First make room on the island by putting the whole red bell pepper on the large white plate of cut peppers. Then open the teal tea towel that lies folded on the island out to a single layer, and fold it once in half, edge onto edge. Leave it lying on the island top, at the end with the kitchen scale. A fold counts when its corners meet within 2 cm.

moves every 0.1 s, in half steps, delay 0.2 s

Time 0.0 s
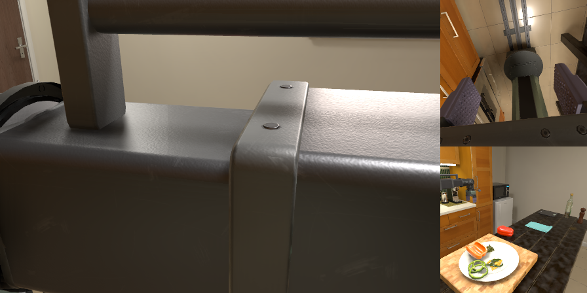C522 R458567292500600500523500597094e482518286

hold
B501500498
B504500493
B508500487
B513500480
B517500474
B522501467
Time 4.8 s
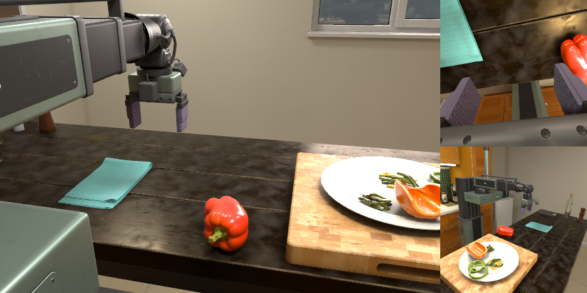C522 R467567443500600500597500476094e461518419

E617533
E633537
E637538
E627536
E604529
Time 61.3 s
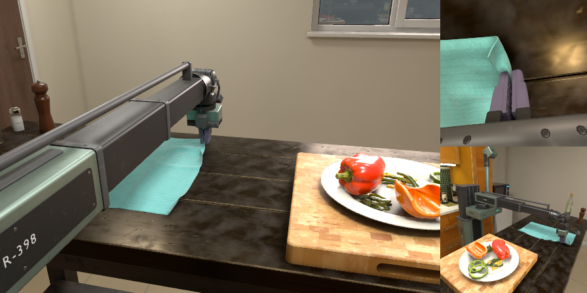C522 R488607525502599512597500477003e481559495

hold
R498500500500500500523
hold
R500500500
hold
hold
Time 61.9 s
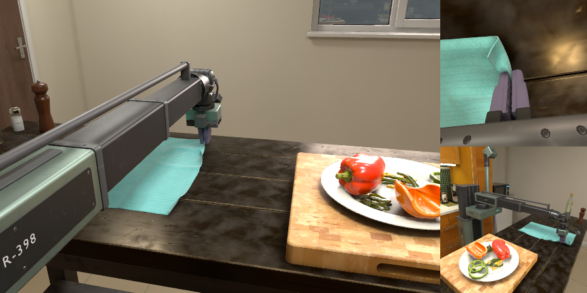C522 R488607525503599511597499477003e480559495

hold
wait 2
R500498500
R500488500e502488500
R500474500e502474500
R500464500e500466500
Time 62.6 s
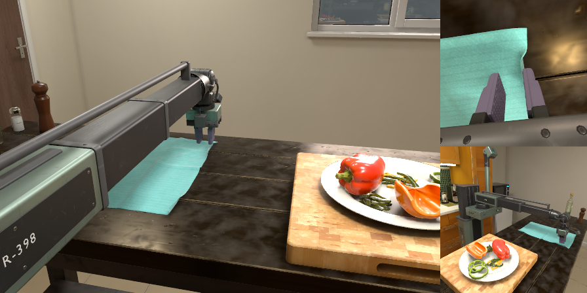C522 R488607525503599511597499477026e480559495

R500468500e500468500
R500482500e500482500
hold
R500502500
hold
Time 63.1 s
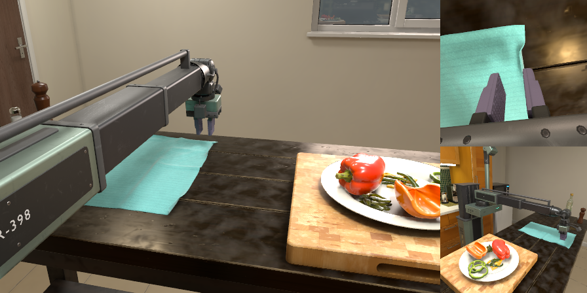C522 R488600525503599511597499477026e480552495

hold
R497502478
R491502454498498500500
R485500427
R482500409496500502500
R482500401496500502500
R482500401496500502500
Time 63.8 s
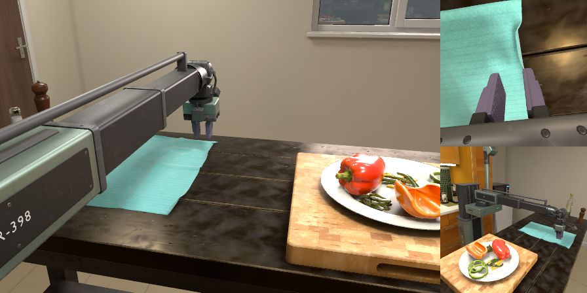C522 R486601516503599511597499478026e478552486

R482500401494498500500
R482500401494498500500
R482500401
R482500401496500502500
R482500401494500502500
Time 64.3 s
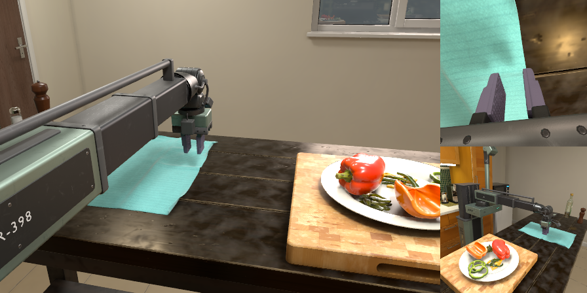C522 R481601488502600507598500478026e473552461

R482500401
R482500401496498500500
R482500401494498500500
R480500403
R482500405496500502500
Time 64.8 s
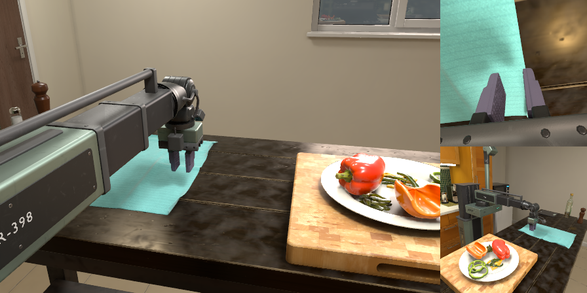C522 R476601460501600504598500479026e468552435

R485498423496500502500
R490500444
R494500472
R499500492498500500500
hold
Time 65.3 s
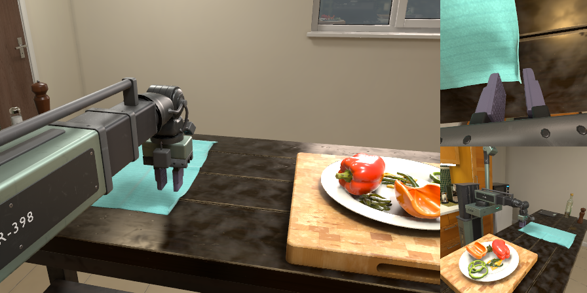C522 R471601438500600501598500479026e464552413

hold
R500502500
R500512500e500510500
R500526500e500526500
R500540500e500538500
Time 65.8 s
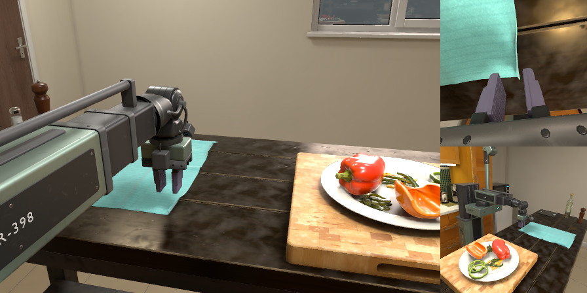C522 R471601437500600500598500479026e464552413

R500546500e500544500
R500544500e500544500
R500530500e500530500
hold
hold
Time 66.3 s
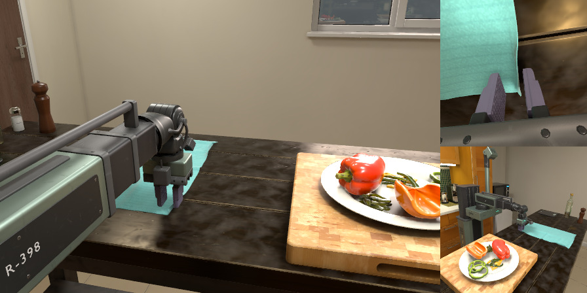C522 R471610437500600500598500479026e464562413

hold
hold
R500504500
R500506500
R500506500
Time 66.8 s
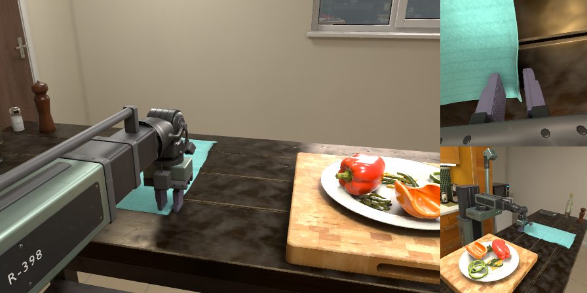C522 R471612437500600500598500479026e464563413

R500504500
R500500500
hold
hold
hold
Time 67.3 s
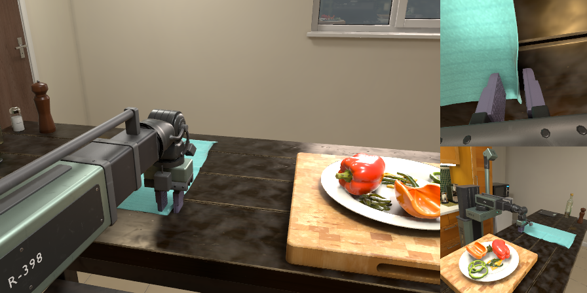C522 R471613437499600500598501479025e465564413

hold
R500500500500500498495
hold
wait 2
R502500500500500500495
hold
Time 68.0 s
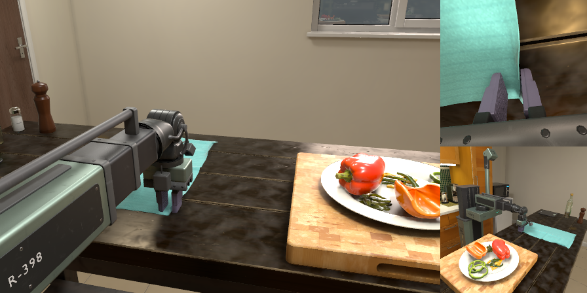C522 R471613437500600500598500479021e464564413

R500500500500500500495
hold
R500500502500500498497
hold
R500500500500500500497
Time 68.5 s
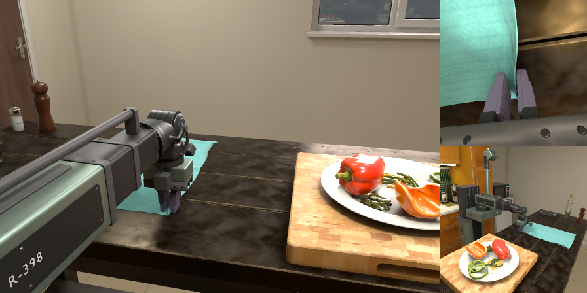C522 R471613436499600500598501479012e464564413

hold
R500500502500500500497
hold
hold
hold
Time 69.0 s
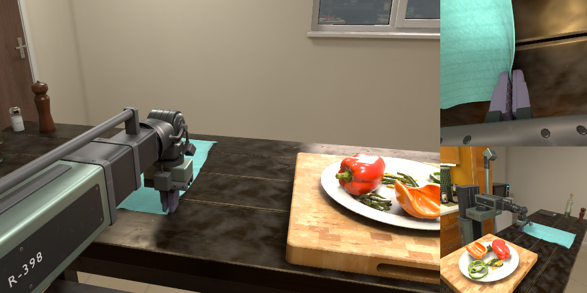C522 R471613436499600500598501479003e464564413

R500496500502500500497
R500490500e498488498
R500484500e498484500
R500488500500500500505e498488502
hold
hold
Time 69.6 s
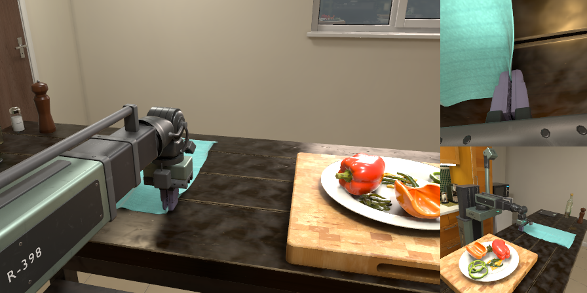C522 R471611437499600500598501479002e464562412

hold
hold
hold
hold
R498500502496500492500
R496498502491500485500
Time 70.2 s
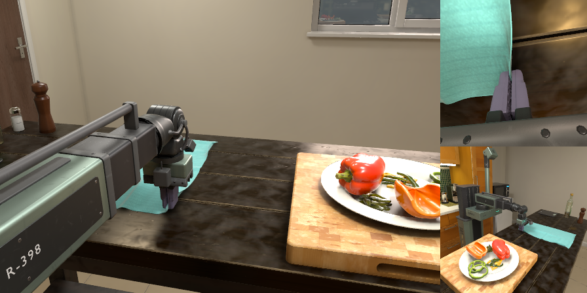C522 R471610436499600500598501479002e464562412

R494496504486502477500
R492492504482504471500
R488488507482504467500
R485482509482506467500
R479478513484508467500
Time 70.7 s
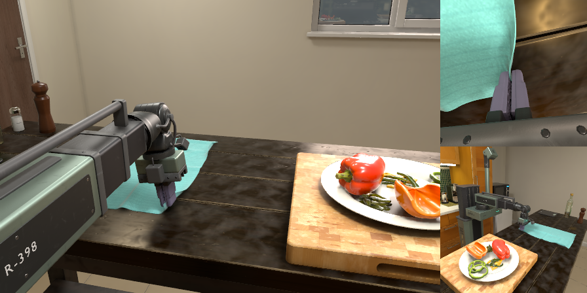C522 R470610437516598490596482479002e457562418

R473476518486510467500
R465472520488514467500
R457470525490516467500
R446470533494518468500
R436474538500520472500
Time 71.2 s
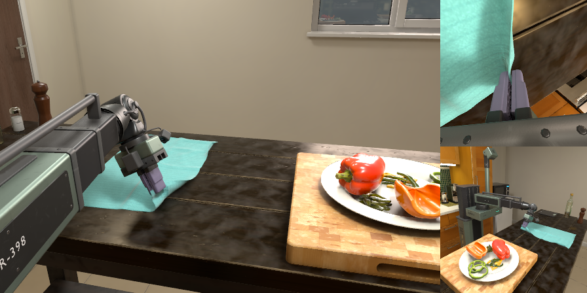C522 R463604441544586474583450475002e440562429

R427484545509522477500
R421496549517524487500
R425512547522524499500
R432522540525522510500
R444530534527520518500
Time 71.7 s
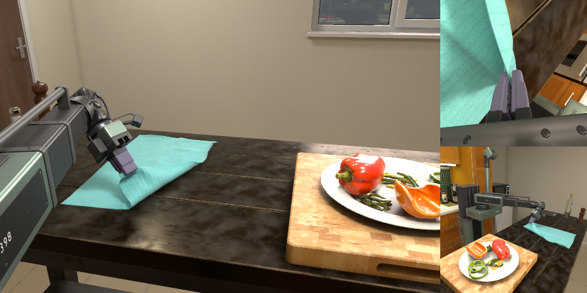C522 R445598452557575467562434458002e419562444

R454532527526516524500
R461530522524514529500
R469528518524512531500
R477526513524508533500
R483520511522506533500
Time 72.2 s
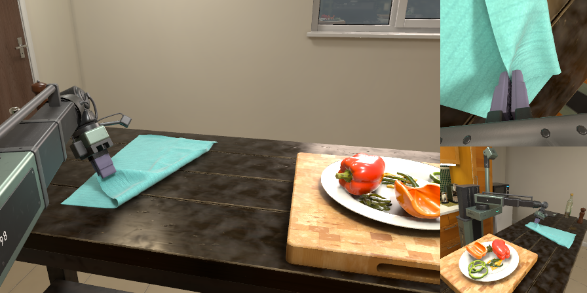C522 R430605461538589476561456434002e414562448

R489516509522506533500
R492512504520504533500
R496506500516502527500
R498502502513502519500
R498500502507500512500
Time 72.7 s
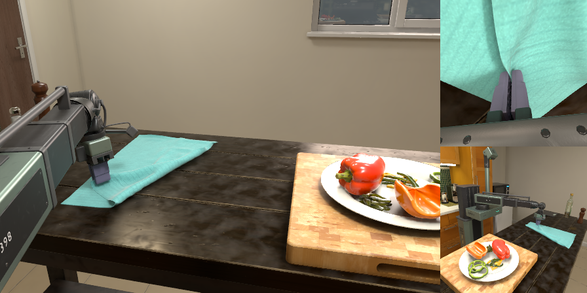C522 R425610464509599494565489425002e422562442

R500500500502500504500
hold
hold
R500502500500500500524
hold
R500500500
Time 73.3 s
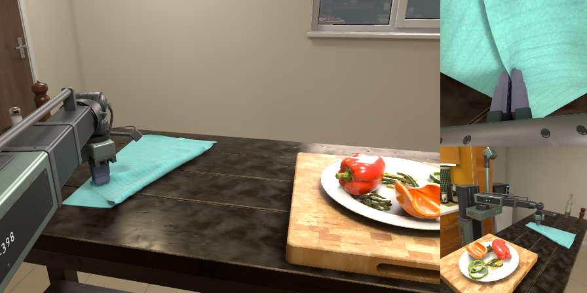C522 R425610464500600500565499424002e426561440

hold
hold
hold
hold
hold
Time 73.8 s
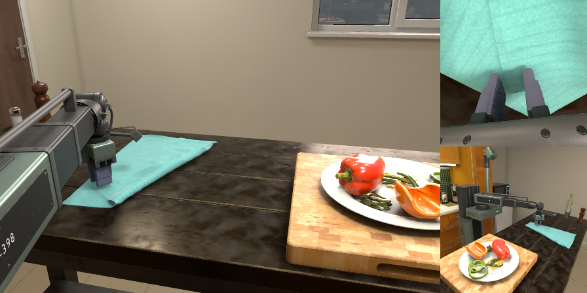C522 R424610464500600500565499424026e426562440

R500494500
R500482500e502482500
R500466500e502468500
R500458500e502458500
R500460500e502460500
R500474500e502474500
hold
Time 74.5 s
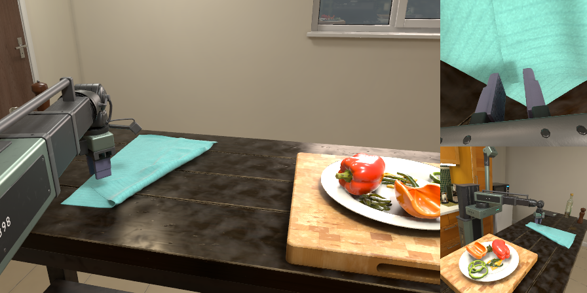C522 R425605465500600500565500424026e426555440

hold
hold
hold
R517500517502496500500
R536500536504492498500
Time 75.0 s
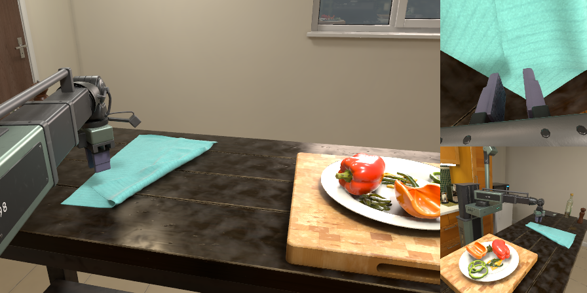C522 R425601465500600500565500424026e426552440

R558500556506490496500
R571498572510486495500
R577498579510484495500
R579498579510484495500
R577498579510484493500
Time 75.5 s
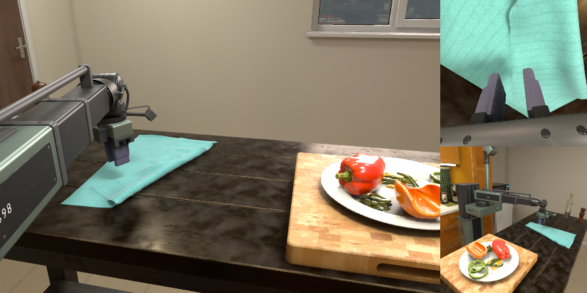C522 R434601474502600503569501428026e435552449

R577498579510484493500
R577498579510486495500
R579498579512486495500
R577496577512484493500
R577496577510484493500
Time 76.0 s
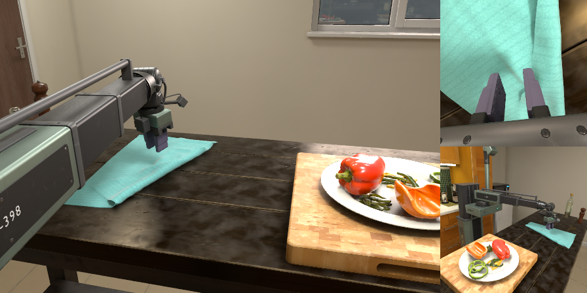C522 R455600496505599512580503440026e452552467

R577496579510484495500
R577496581510484495500
R577496579512484493500
R575496575512486493500
R560496562508488496500
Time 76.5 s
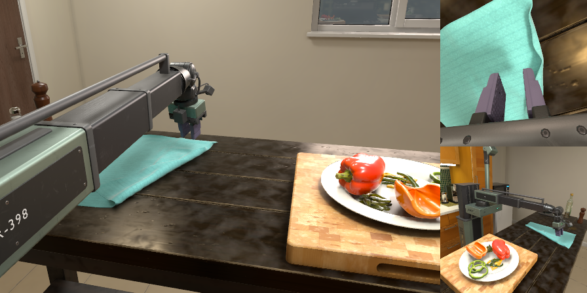C522 R477599518507597522588505453026e471552484

R543496545506492498500
R521496523504496498500
hold
hold
R500500500
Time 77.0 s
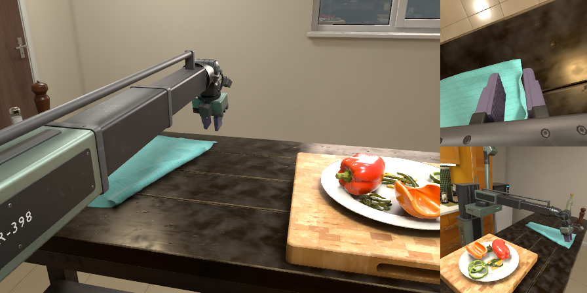C522 R494598534508595530593504463026e483552495

R500502500
R500510500e500510500
R500526500e500526500
R500542500e500538502
R500548500e500544502
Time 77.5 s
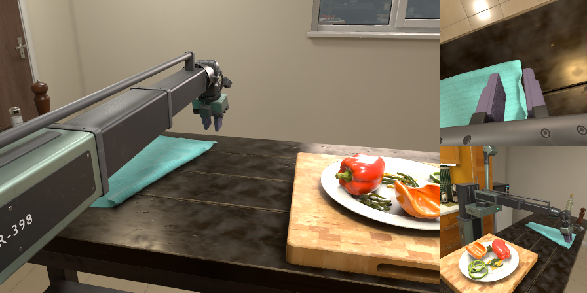C522 R493600534508595530593504463026e483553495

R500546500e500544500
R500534500e500534500
R500516500e500516500
hold
hold
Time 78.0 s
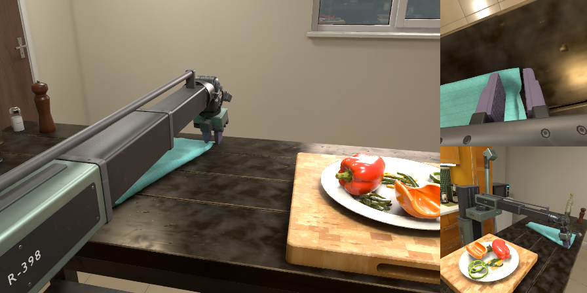C522 R494611534508595530593504463026e483564495

hold
R500502500
R500504500
R500506500
R500506500
hold
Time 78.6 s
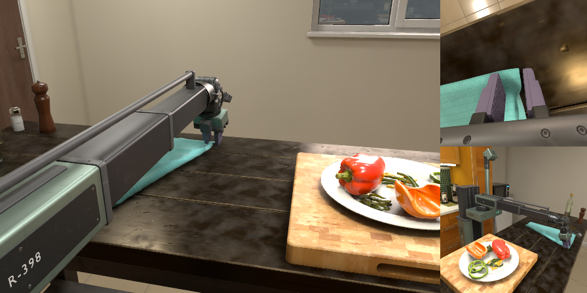C522 R493611534508595530593504463026e483565495

R500500500
hold
hold
hold
hold
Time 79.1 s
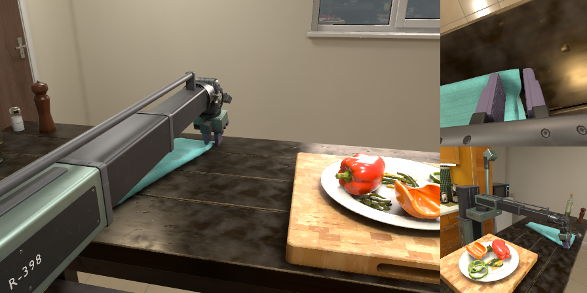C522 R493612534508595530593504463026e483565495

hold
hold
R500502500
hold
R500500500
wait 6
R500502500
hold
R500500500
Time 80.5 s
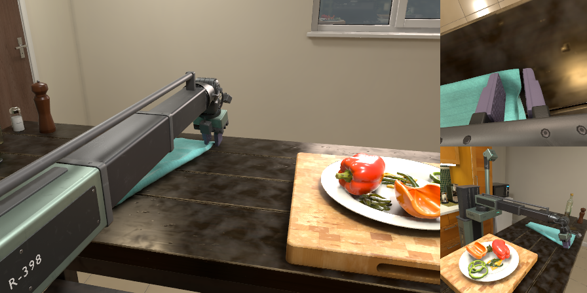C522 R493612534508595530593504463026e483565495

hold
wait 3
R500500500500500500495
hold
hold
hold
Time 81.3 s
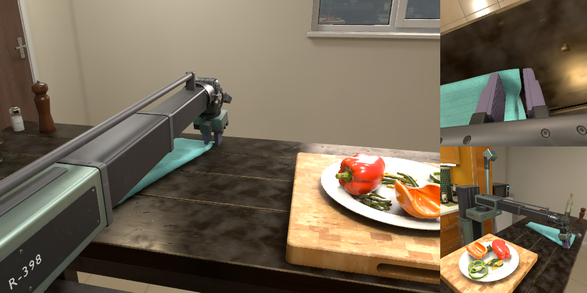C522 R493612534508595531593504463026e483565495

R500502502500500500495
hold
R502500500500500500495
hold
R500502502500500500497
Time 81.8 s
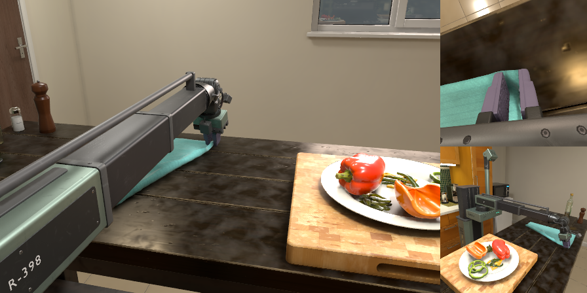C522 R493611534508595531593504463012e483565495

hold
R500502502500500498497
hold
R502502502500500500500
hold
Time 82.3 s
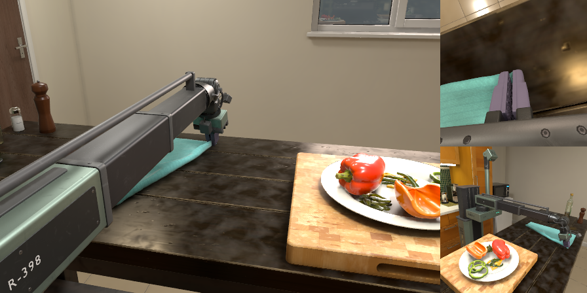C522 R493611534508595530593504463003e483565495

R502502502500500500497
hold
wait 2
R500498502
R500490502500500500505e498490500
R500484502e500484500
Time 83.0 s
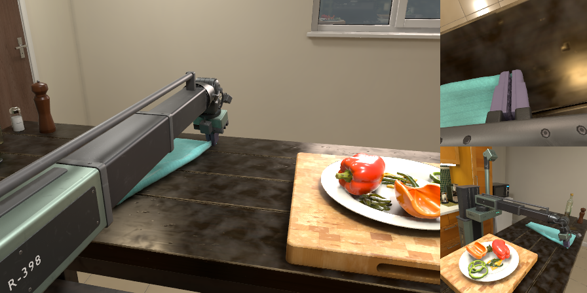C522 R493611534508595530593504463002e483565495

R500486500e500488500
hold
hold
hold
hold
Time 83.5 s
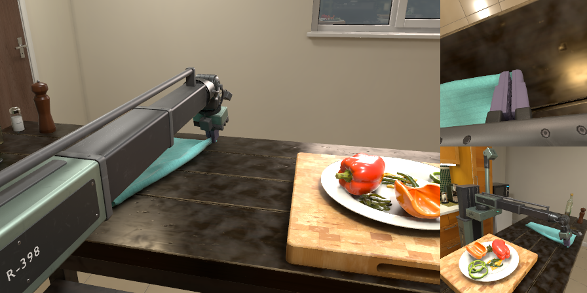C522 R493609534508595530593504463002e483563495

R498500498499500492500
R496498496499502484500
R494494494496504474500
R492492495496506468500
R486486495496506464500
R484482495496506464500
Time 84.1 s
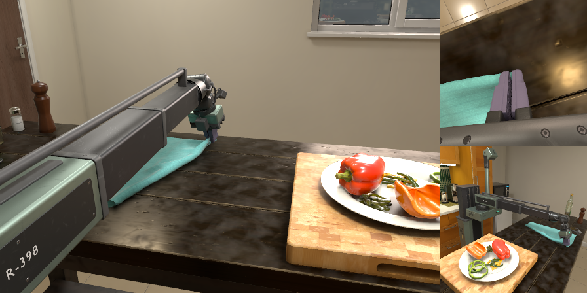C522 R492608533522593528592490461002e478563495

R478476495496506464500
R470472498498506464500
R462470500498506464500
R454468503498504466500
R440466508500504466500
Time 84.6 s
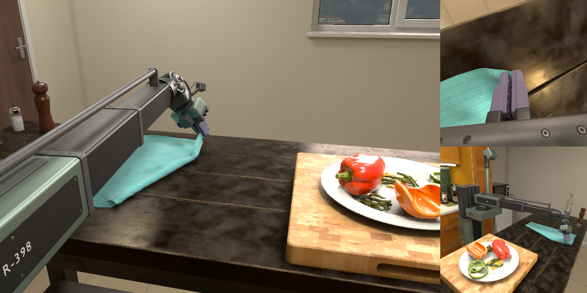C522 R486602532553581524581460457002e459563496

R425464513504502470500
R417474517505500480500
R413486522505498492500
R412502528508496503500
R414516530511494517500
